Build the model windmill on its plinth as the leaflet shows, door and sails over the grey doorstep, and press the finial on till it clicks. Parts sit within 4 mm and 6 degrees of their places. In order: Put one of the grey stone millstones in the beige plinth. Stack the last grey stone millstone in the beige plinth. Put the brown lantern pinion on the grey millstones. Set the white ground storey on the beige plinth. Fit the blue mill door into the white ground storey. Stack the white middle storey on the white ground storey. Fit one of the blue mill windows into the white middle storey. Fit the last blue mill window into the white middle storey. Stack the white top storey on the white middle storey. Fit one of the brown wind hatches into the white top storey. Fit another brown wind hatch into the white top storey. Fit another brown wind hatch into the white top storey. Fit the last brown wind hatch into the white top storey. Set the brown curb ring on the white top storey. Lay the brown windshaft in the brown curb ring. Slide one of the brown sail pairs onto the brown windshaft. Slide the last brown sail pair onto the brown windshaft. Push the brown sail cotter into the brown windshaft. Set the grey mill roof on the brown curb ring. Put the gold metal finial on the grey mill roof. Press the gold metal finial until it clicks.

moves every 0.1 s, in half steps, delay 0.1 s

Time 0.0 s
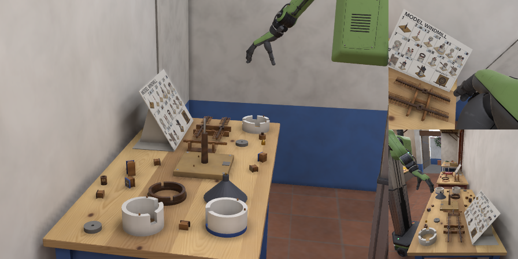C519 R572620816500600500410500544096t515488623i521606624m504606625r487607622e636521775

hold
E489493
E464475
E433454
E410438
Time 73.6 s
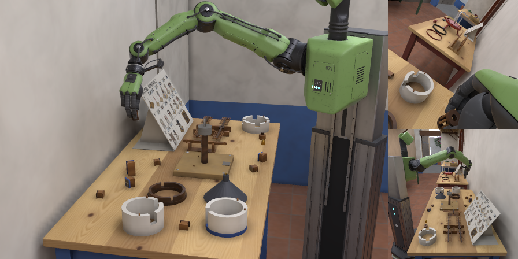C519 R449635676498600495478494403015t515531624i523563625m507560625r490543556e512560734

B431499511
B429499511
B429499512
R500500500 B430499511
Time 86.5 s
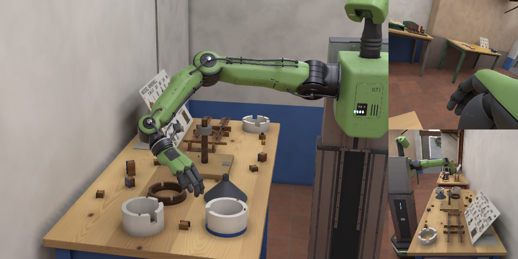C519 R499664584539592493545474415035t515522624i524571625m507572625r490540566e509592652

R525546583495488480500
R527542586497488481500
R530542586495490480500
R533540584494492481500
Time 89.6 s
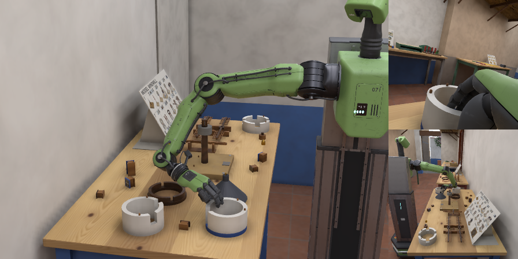C519 R516695624557582488544458421025t515527624i524567625m507567625r490540566e512613674

Rt500503500i500501500m500496500
Rt500504500m500496500
Rm500496500
Rt500504500m500496500
Rt500504500m500501500
Rm500501500
Rt500501499i500499500m500498499
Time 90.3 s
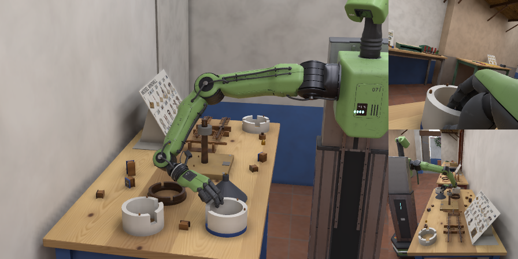C519 R516695624557582488544458421016t516533624i524567625m507562625r490540566e512613674

Rt500507497i499496499m499494498r500500498
Rt500508497r500500497
Rt500505499
Rt500506499r500500497
Rt501508498i500497500m500494498r500500497
Rt501509497i500497499
Rt501510497i500496499m500493498r500500497
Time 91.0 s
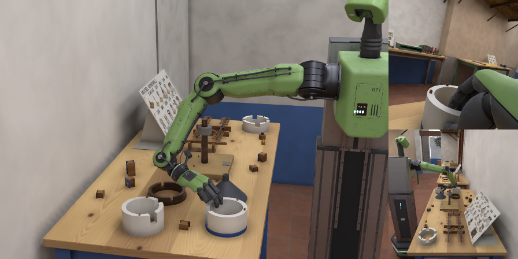C519 R516695624557582488544458421013t516535624i523565625m506561625r490540562e512613674

Rt500510497m500493497
R501498499r500501497
Rt500511497i499496499m500492497r500501497
hold
Rt500512496r500501498
Ri500495499
R501500499r500502499
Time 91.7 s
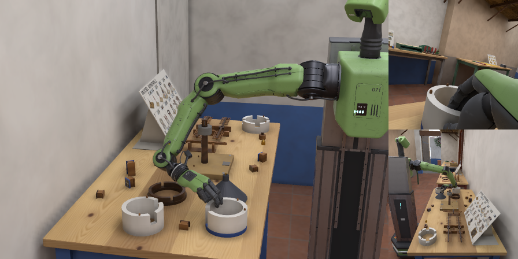C519 R516695624557581488544458421012t516535624i523564625m507560626r490542556e512613674

R501494499t500512496m499492496
R501482499t500513496e500484500
R500470500m499491496e500472500
R501466501t500513495i499494498e500468500
R501474501t500514495e500476500
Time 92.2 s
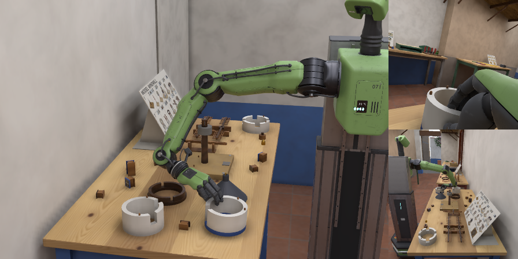C519 R516691624557582488544458421012t516536624i523565625m506560626r490543555e512610674

hold
hold
hold
hold
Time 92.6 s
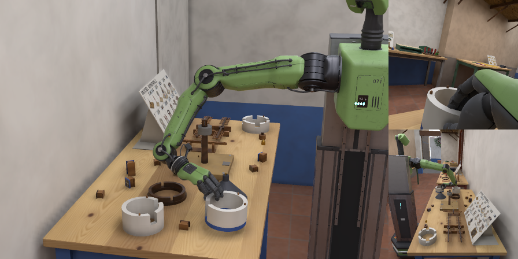C519 R516688624557582488544458421012t516536624i523565625m506560626r490543555e512607674

hold
R501496499
R501490499e500492500
R500478500e500480500
R501466501e500470500
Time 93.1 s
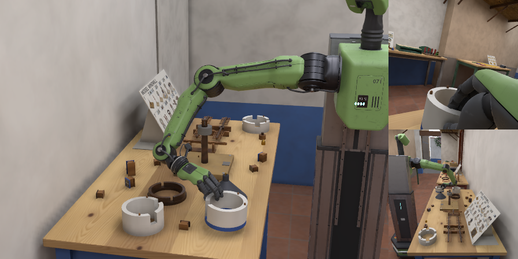C519 R516688624557582488544458421012t516536624i523565625m506560626r490543555e512606674

R501458501e500462500
R503450500e500456500
R503442500e500454497
R503442500e499454499
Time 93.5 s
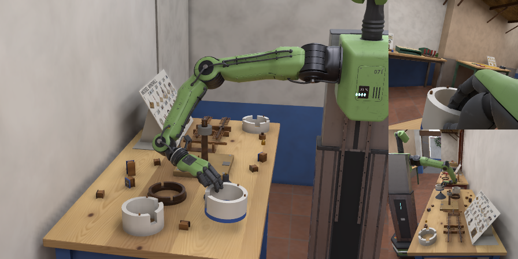C519 R516679624557581488544458421012t516536624i523565625m506560626r490543555e512598674

R501446501e499456499
R503450503t499513495m499490495e500456500
R504448502e500456500
R504450502e500456500
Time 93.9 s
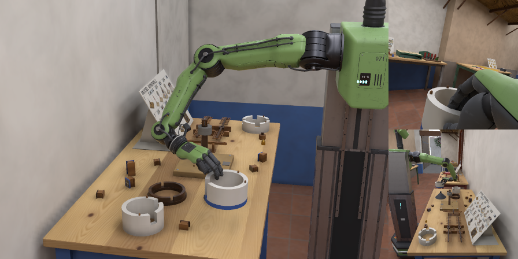C519 R515668624558581488544457421012t516536624i523565625m506560626r490543555e512588674

R503450500e500456500
R503452500e500456500
R504450502e500456500
R503450503e500456500
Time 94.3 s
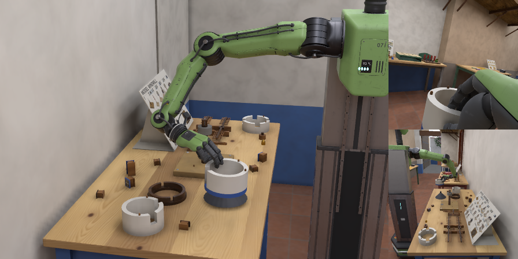C519 R515658623558581488544457421012t516535623i523564625m506560625r490543555e512578674

R503450503e500456500
R503448500e500456500
R503448500e500456500
R503450500e500456500
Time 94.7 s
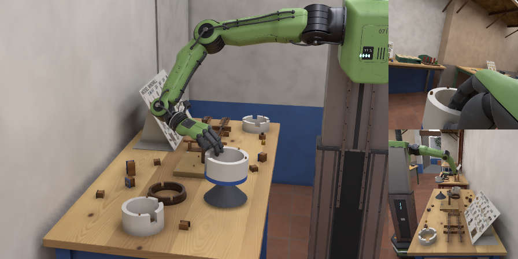C519 R515648624558581488544457421012t516535623i523564625m506560625r490543555e512568674

R504454502e500456500
R504460502e500458503
R503468503t498513496e501464504
R501480501e501480501
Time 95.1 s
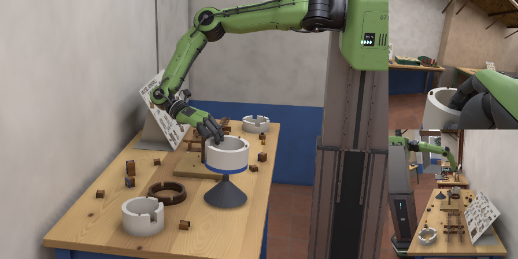C519 R516639624557581488544458421012t516535623i523564625m506560625r490543555e512558674

hold
R499498499
hold
hold
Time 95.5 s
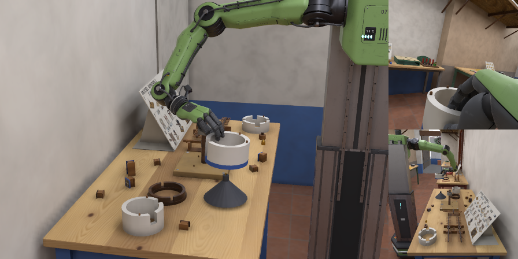C519 R516637624557582488544458421012t515535624i523564625m506560625r490543555e512555674

hold
B500500502
B500500513
B500500530
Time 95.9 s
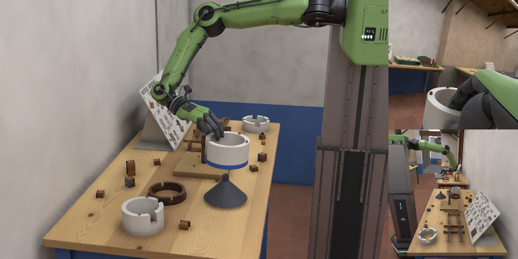C519 R516637623557582488544458421012t515535624i523564625m506560625r490543555e512555674

R502498496 B500500548
B500500559
R503498495 B500500564
B500500562
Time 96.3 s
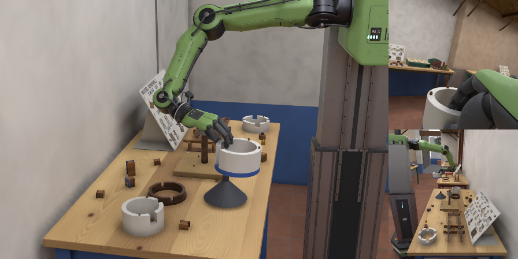C519 R523637606558581497555458428012t515535624i523564625m506560625r490543555e511555658

B500500553
B500500539
B500500521
R497498504 B504500506
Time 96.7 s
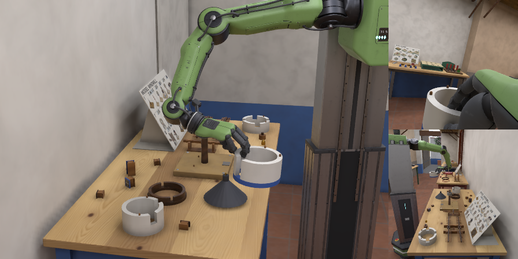C519 R532637589558582505565458437012t515535624i523564625m506560625r490543556e513555638

B514500499
B527500498
B540500499
B551500500
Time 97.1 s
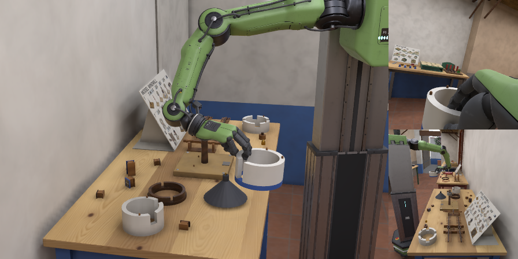C519 R532637583558582505565457437012t515535624i523564625m506560625r490543556e514555631

B558500500
B562500500
B562500500
B559500500
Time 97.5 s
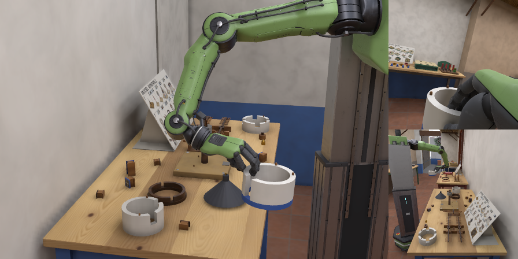C519 R535637556558582505565458437012t515535624i523564625m506560625r490543556e517555607

B552500500
B543500501
B532500501
B518500500
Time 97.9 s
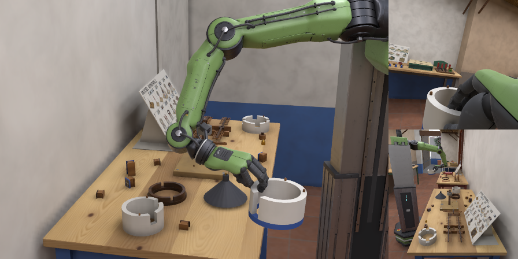C519 R537637534558582506565458437012t515535624i523564625m506560625r490543556e519555584

B506500498
R501496511497500499500 B500500493
B499500484
B499500474
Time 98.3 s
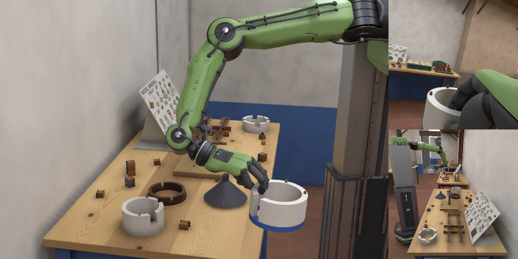C519 R537637534558581504565457437012t515535624i523564625m506560625r490543556e519555580

R499500498 B500500465
B500500457
B500500449
B500500441
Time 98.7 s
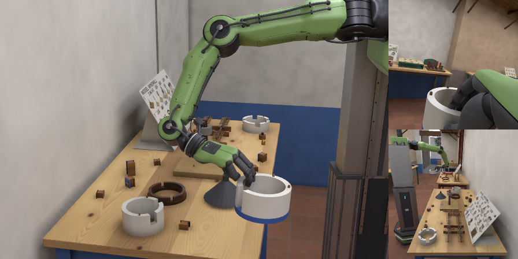C519 R529637546558582498557458430012t515535624i523564625m506560625r490543556e517555593

R501498504 B500500435
B500500430
B500500426
R500498500 B500500422
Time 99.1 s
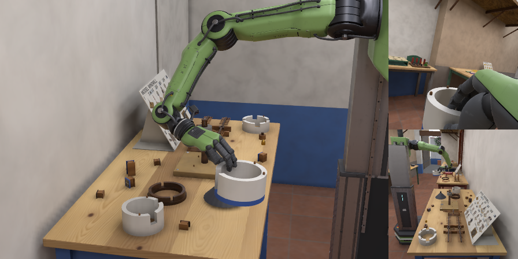C519 R520637571556581486542457420012t515535624i523564625m506560625r490543556e518555617

B500500420
B500500418
B500500417
B500500418
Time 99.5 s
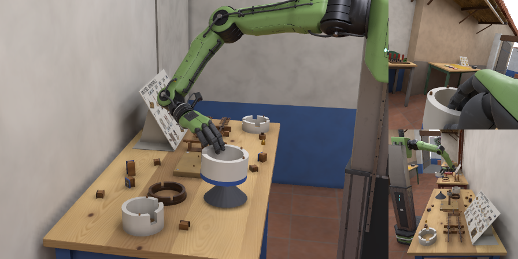C519 R515637602551581473521457412012t515535624i523564625m506560625r490543556e524555647

B500500420
B500500423
B500500427
B500500431
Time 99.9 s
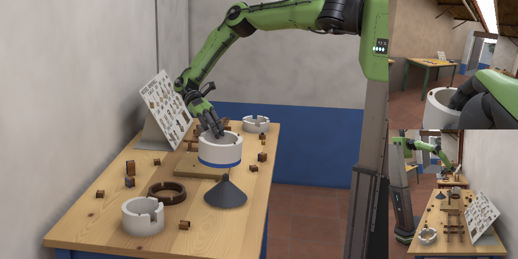C519 R518637632544581462500457410012t515535624i523564625m506560625r490543556e538555674

B500500437
B500500444
R501498496 B500500451
B500500459
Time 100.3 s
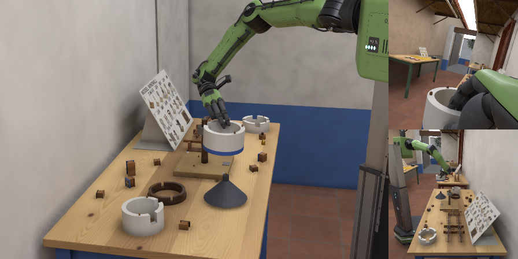C519 R526637654536581454484457411012t515535624i523564625m506560625r490543556e553555693

B500500467
B500500477
B500500486
R498498496
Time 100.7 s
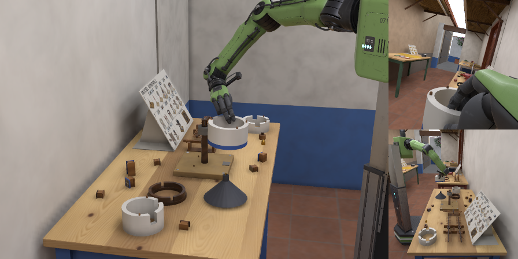C519 R531637664532581451476457413012t515535624i523564625m506560625r490543556e563555702

hold
hold
hold
hold
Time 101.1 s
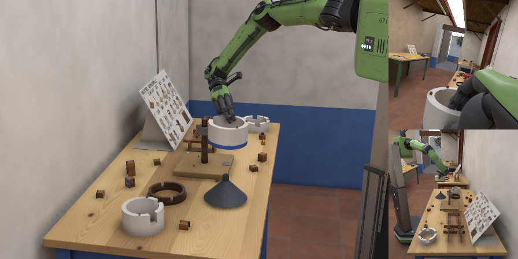C519 R531637664531581451475457413012t515535624i523564625m506560625r490543556e564555703

R500500500
R490506498502506500500
R478514493506514498500
R466522490510524498500
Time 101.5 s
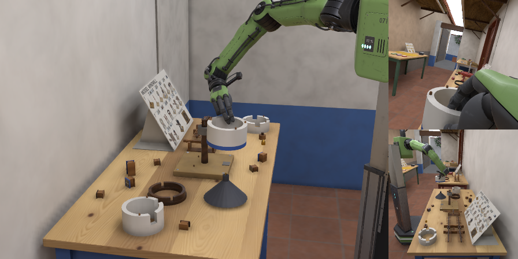C519 R529638664530582452473459413012t515535624i523564625m506560625r490543556e564555703

R457526488512530499500
R451526484512534497500
R449524480512536497500
R447522478510536496500
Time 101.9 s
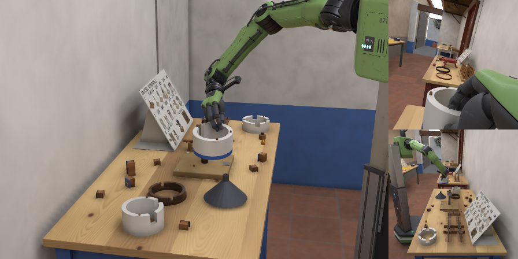C519 R519643661522586454453468418012t515535624i523564625m506560625r490543556e565558703

R445518477510536496500
R445514477508538496500
R447510476506538496500
R451506478506536496500
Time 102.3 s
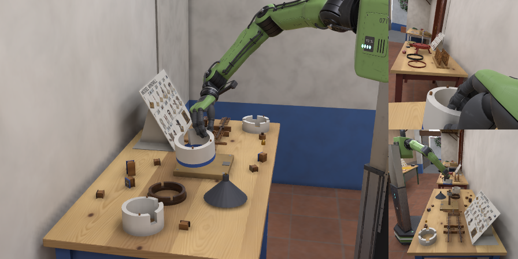C519 R508647656512589455431475432012t515535624i523564625m506560625r490543556e566560703

R451504480506536496500
R453502482506538496500
R457500484504538498500
R461498488504538498500
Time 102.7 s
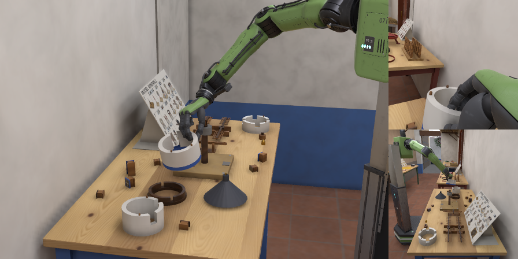C519 R497648652503590458414481452012t515535624i523564625m506560625r490543556e566561703

R464496494504538498500
R466494498506536498500
R470492503506536500500
R474492509506538500500
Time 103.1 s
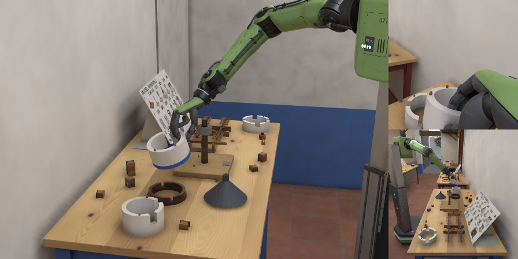C519 R489647651494592461404484477012t514535624i523564625m506560625r490543556e565561702

R477494513506538500500
R481494517506536502500
R485492523506536502500
R489492528508536502500
